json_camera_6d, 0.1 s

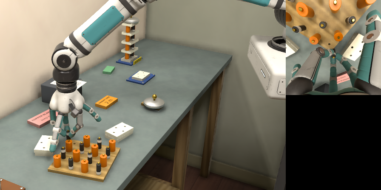R -233 117 1203, -5 90 43, -86 -26 45, 7, tips 0 -11 146, 108 -35 133, 7 10 146, -7 9 146, -108 -35 133. Camera 673, 5 -90 -43
{"arm": {"position": [-0.233, 0.117, 1.203], "rotation": [-0.514, 0.346, -0.785, -0.856, -0.259, 0.447], "gripper": 0.007, "thumb": [0.000, -0.011, 0.146], "index": [0.108, -0.035, 0.133], "middle": [0.007, 0.010, 0.146], "ring": [-0.007, 0.009, 0.146], "little": [-0.108, -0.035, 0.133]}}

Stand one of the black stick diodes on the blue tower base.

{"arm": {"position": [-0.232, 0.112, 1.201], "rotation": [-0.514, 0.346, -0.785, -0.856, -0.259, 0.447], "gripper": 0.012, "thumb": [0.000, 0.017, 0.125], "index": [0.102, -0.033, 0.138], "middle": [-0.007, -0.010, 0.129], "ring": [0.007, -0.010, 0.129], "little": [-0.102, -0.033, 0.138]}}
